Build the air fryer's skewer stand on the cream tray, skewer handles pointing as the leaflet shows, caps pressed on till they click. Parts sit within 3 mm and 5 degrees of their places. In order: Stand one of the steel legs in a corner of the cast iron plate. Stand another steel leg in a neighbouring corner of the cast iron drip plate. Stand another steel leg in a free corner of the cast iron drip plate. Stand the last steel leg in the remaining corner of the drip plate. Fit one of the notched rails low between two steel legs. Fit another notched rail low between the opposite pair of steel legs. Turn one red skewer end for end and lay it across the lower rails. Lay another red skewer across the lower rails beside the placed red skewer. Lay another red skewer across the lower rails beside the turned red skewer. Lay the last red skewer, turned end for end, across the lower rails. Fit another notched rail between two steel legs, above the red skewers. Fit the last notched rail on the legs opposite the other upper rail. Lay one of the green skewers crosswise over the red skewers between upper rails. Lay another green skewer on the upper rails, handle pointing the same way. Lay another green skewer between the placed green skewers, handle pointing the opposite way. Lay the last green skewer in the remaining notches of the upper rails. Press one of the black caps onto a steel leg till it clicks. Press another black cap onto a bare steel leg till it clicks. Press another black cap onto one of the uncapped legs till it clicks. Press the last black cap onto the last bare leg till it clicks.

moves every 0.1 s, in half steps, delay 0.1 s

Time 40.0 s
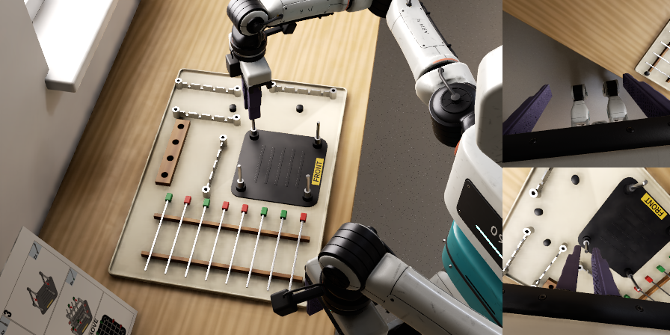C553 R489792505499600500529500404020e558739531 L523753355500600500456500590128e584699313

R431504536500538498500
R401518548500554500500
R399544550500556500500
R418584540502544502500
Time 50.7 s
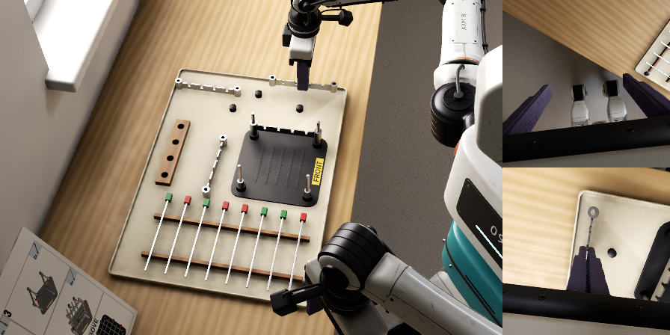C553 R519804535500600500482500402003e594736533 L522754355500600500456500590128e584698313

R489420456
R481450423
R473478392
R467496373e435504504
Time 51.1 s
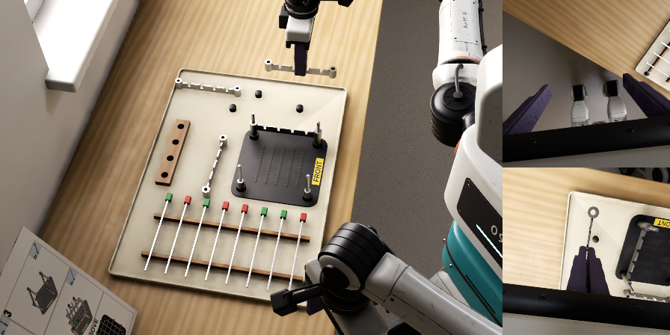C553 R515789523500600501482501402003e587733534 L522753355500600500456500590128e584698313

R466500369498502500500e419514502
R466500369498502500500e404516496
R466500367e393520489
R468500369
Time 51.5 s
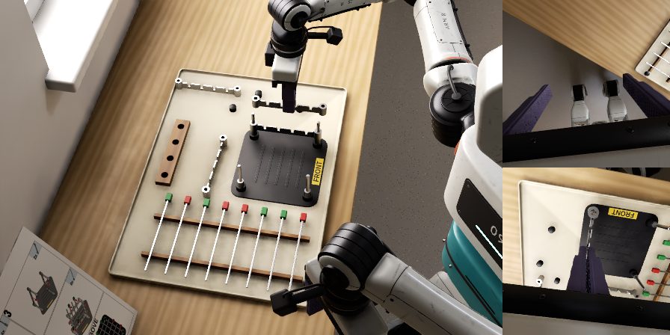C553 R508789494500600501481501402003e566737533 L522753355500600500456500590128e584699313

R467500375498502500500
R473500396
R483500427
R491504461
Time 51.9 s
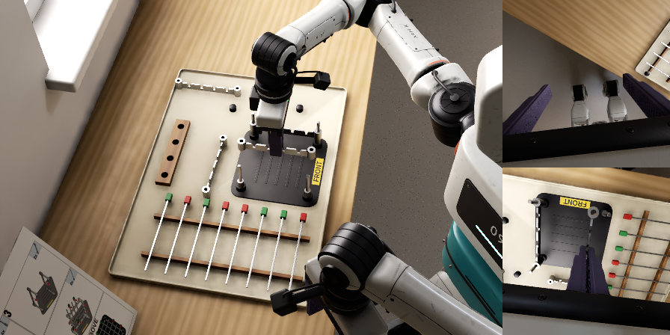C553 R501789469501600500480501402003e544743525 L522754355500600500456500590128e584699313

R496514485
R498516498
hold
hold
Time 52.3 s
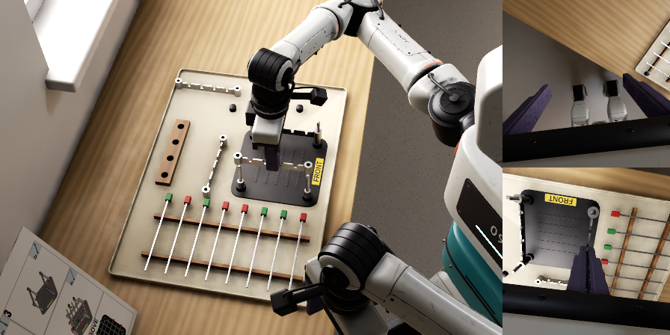C553 R500792466500600500480500402003e543744525 L522753355500600500456500590128e584699313

hold
R500502500
R502506500
R502510500
R502512500
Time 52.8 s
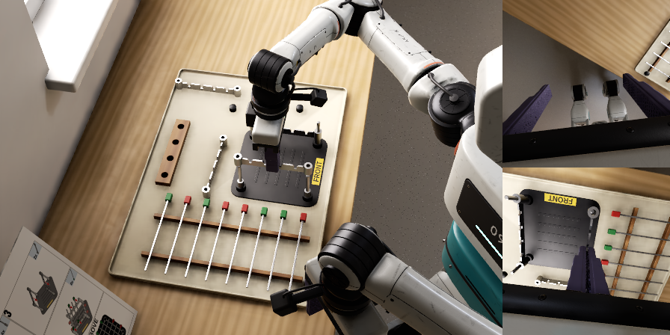C553 R501793466500600500480500402003e543744525 L522753355500600500456500590128e584699313

R500510500
R500510500
R500512500
R500510500
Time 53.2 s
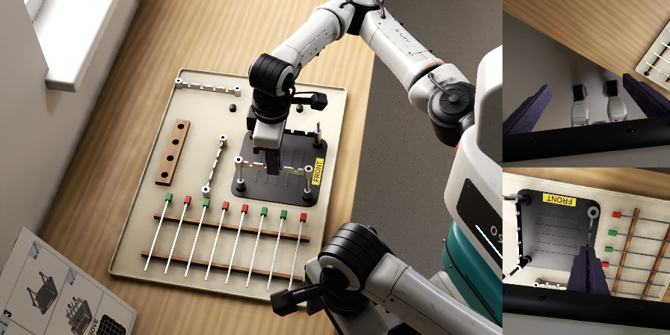C553 R501795466500600500480500402003e544744525 L522753355500600500456500590128e584699313

R500506500
hold
hold
hold
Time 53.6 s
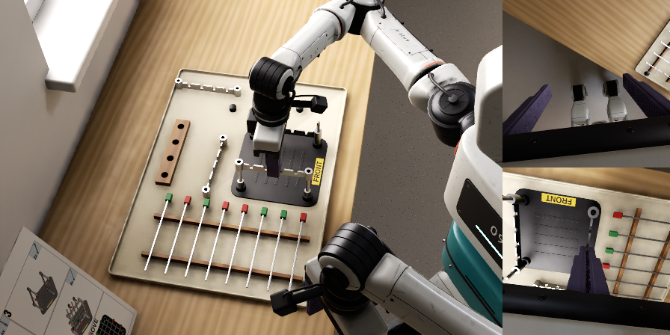C553 R501797466500600500480500402003e544744526 L522753355500600500456500590128e584699313

R500514500
R500528500
R500538500
R500540500
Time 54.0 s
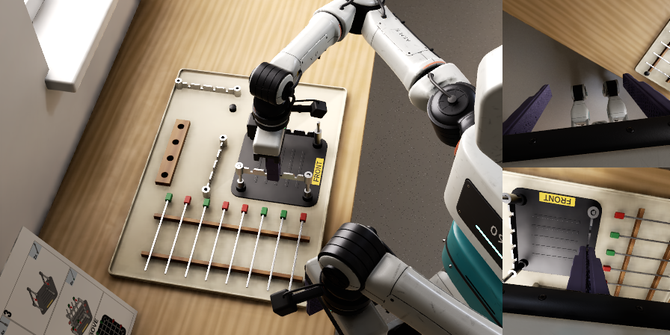C553 R501802466500600500480500402003e545743526 L522753355500600500456500590128e584699313

R500532500
R500522500
R500512500
hold
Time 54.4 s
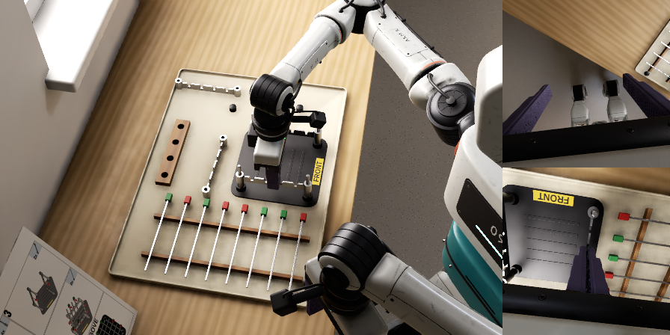C553 R501807466500600500480500402003e546743526 L522753355500600500456500590128e584699313

hold
R500500500500502500517
hold
hold
hold
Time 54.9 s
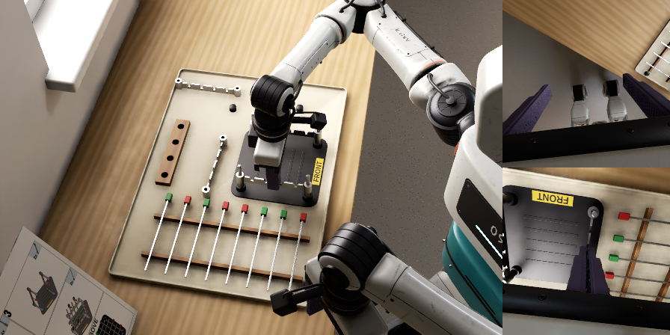C553 R501807466500600500480500402008e546743526 L522753355500600500456500590128e584699313

hold
hold
R500496500
R500476500
R494458497500504500500
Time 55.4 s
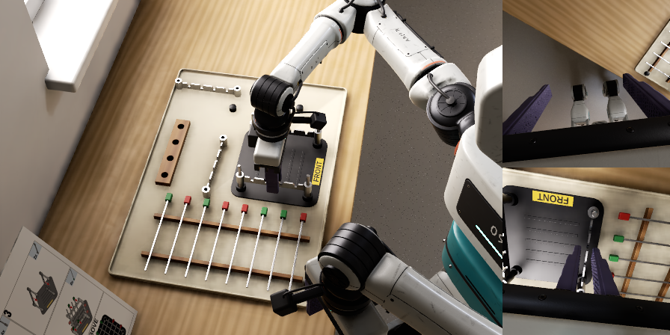C553 R501805466500600500480500402020e546743526 L522754355500600500456500590128e584699313

R479466487500518500500
R459482477500538500500
R436494466500560500500
R417498457502576500500e423532442
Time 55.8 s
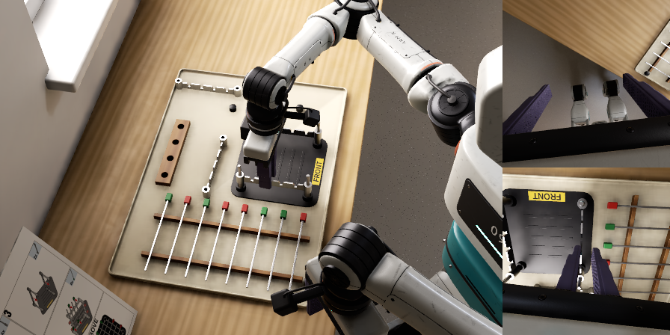C553 R494800462500600500460500409020e536748520 L522753355500600500456500590128e584699313

R409500452502584500500e422526432
R407500450500586500500
R407502452500586502500
R407502452502586502500
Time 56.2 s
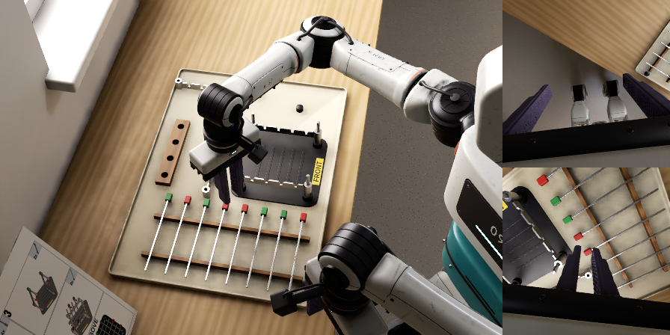C553 R474800452501600500413501451020e520753504 L522753355500600500456500590128e584699313

R409506452502582502500
R417518455502576502500
R437540468500558502500
R458558481500536504500
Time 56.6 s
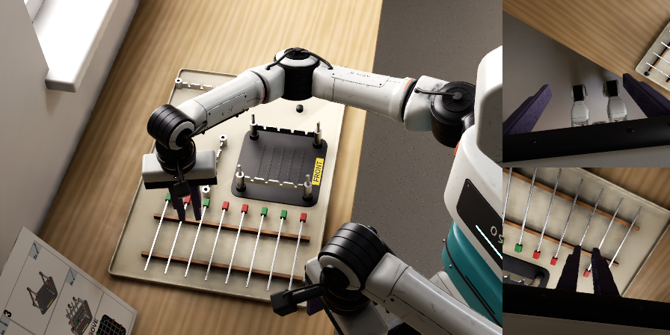C553 R455805441502600500401502512020e510755487 L522754355500600500456500590128e584699313

R479554493501518504500
R492540499
R498526500
R500520500
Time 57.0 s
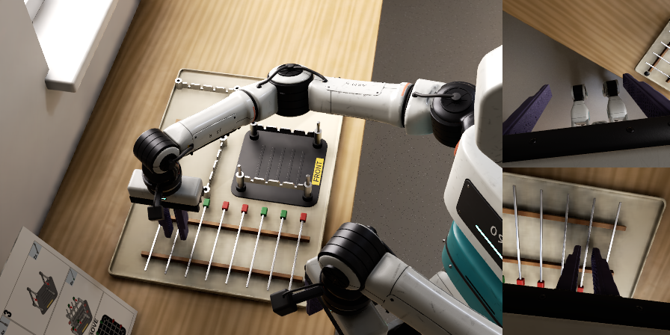C553 R452814440501600501402500520020e510759486 L522753355500600500456500590128e584699313

hold
hold
hold
R500500500500500500480
hold
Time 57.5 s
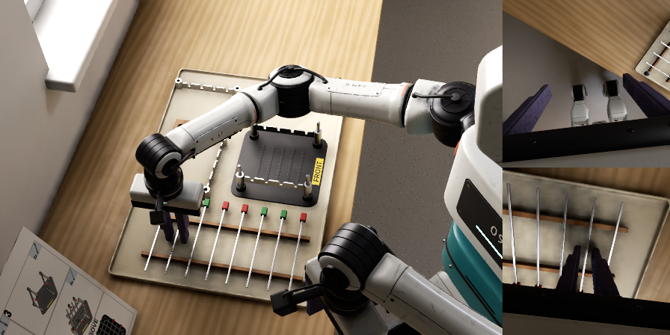C553 R452815440500600500402500520020e510759486 L522753355500600500456500590128e584699313

hold
hold
hold
hold
R500490500
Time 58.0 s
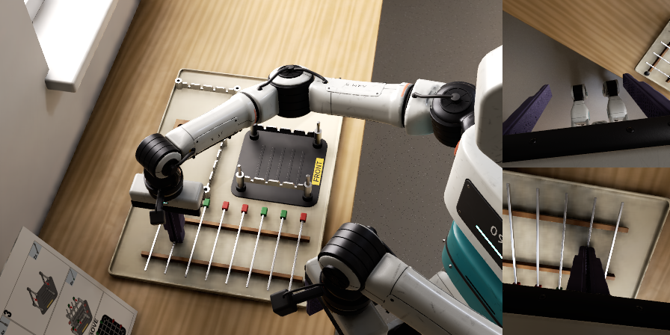C553 R452815440500600500402500520003e510759486 L522753355500600500456500590128e584699313

R500474500
R500454500
R500440500
R502440500
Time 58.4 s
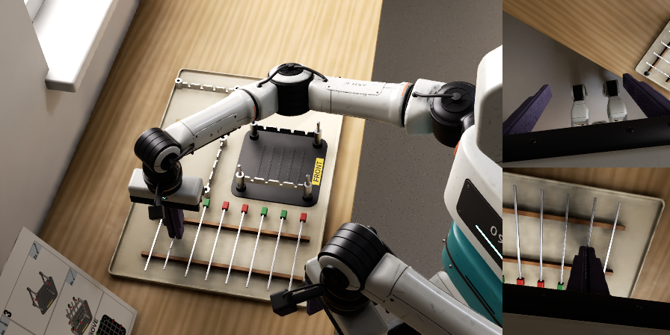C553 R452806441500600500402500520003e510756486 L522753355500600500456500590128e584699313

R502448500
R500464500
hold
hold
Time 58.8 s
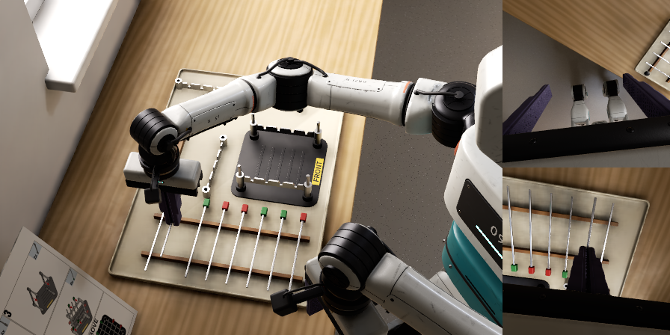C553 R452798440500600500402500520003e509753484 L522753355500600500456500590128e584699313

hold
R500500500
R502498502500498500500
R507492505500488500500
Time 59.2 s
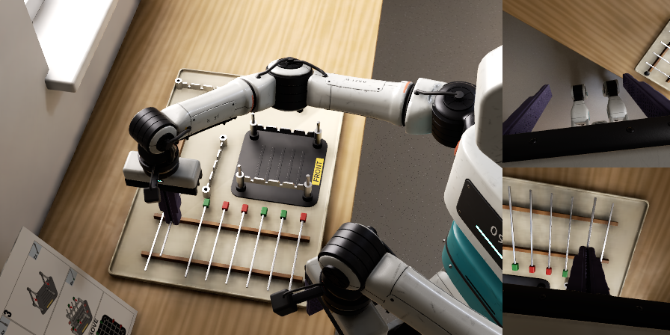C553 R452798441500600501402500519003e509753485 L522753355500600500456500590128e584699313

R515484512498476500500e507482523
R528474522498454500500e515472540
R538470531500436500500e522470551
R546478534500426498500e526480552
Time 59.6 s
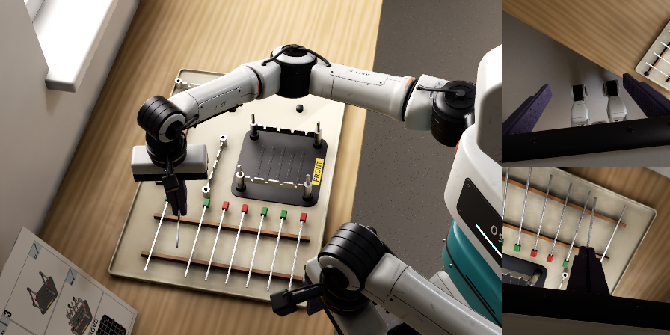C553 R458793445499600500401499486003e512748493 L522754355500600500456500590128e584698313

R550488536500422498500
R550494536500420498500
R550498536500420498500
R548502536500420498500
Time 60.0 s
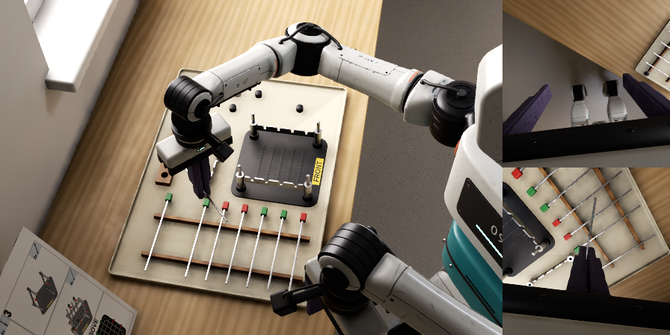C553 R469791453500600500427500432003e519747504 L522753355500600500456500590128e584698313

R548500538500422498500
R550500536500422498500
R550500536500420500500
R548500536500420500500
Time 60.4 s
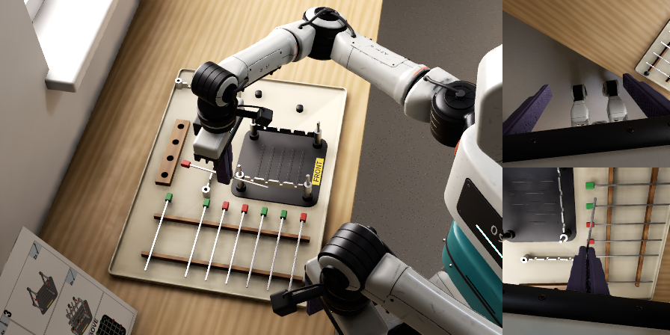C553 R481791462499600500486500401003e528746514 L522754355500600500456500590128e584698313

R548500536500420498500
R548500536500420498500
R548500536500420498500
R548500536500420498500
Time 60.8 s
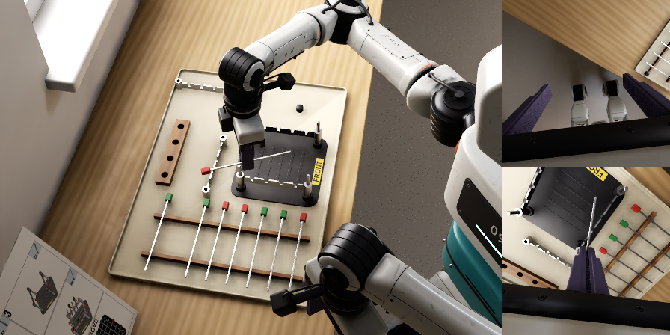C553 R490792469499600501539501408003e539745523 L522753355500600500456500590128e584698313

R550500536500420498500
R548500536498420500500
R548500534498422500500
R544504534500428500500e560492524
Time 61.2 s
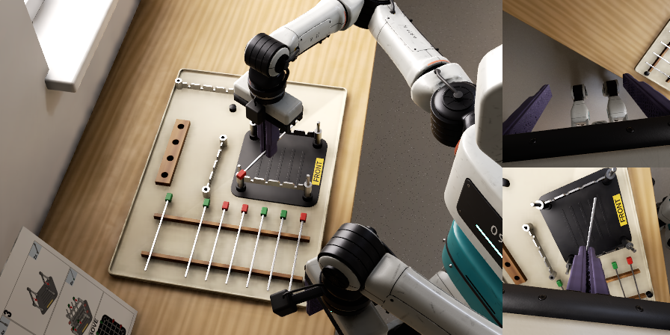C553 R501792477499600500585501447003e553741529 L522753355500600500456500590128e584698313

R539510529500436498500e552496519
R526514519500456498500e535496510
R515514510500476498500e521496507
R507510505500490500500e512502503
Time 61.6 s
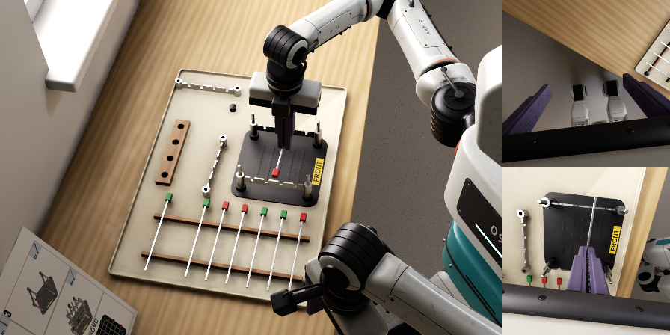C553 R508795482500600500598500480003e562740532 L522753355500600500456500590128e584699313

Re504502500
R498500500500500500500
hold
R500502500
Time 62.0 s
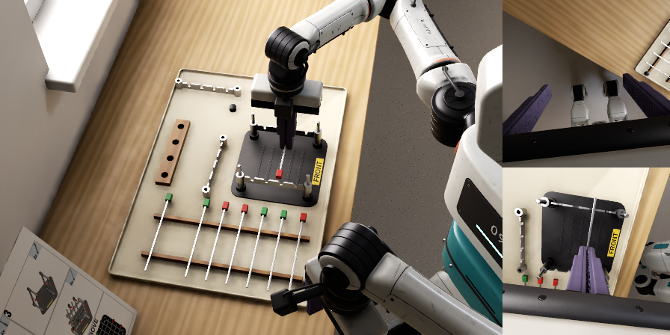C553 R508795482500600500598500480003e562741532 L522754355500600500456500590128e584698313

R500514500
R498530500
R498542500
R500548500
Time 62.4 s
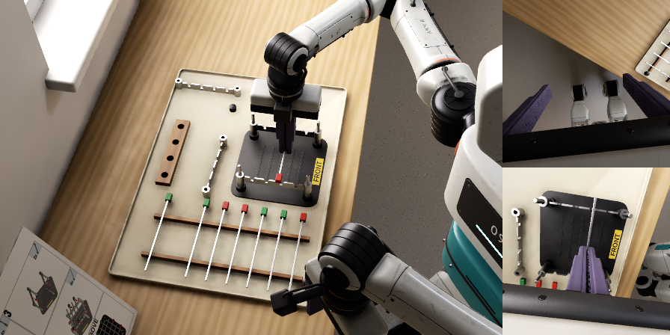C553 R507802482500600500598500480003e562740532 L522754355500600500456500590128e584698313

R500542500
R502530500
R500520500
R500512500
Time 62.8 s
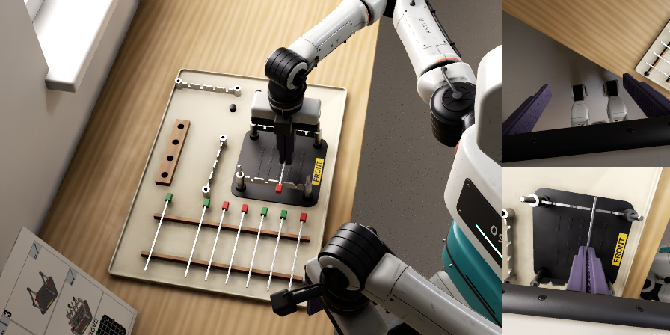C553 R508808482500600500598500480003e563740533 L522753355500600500456500590128e584698313

R500506500
hold
hold
R500500500500500500517
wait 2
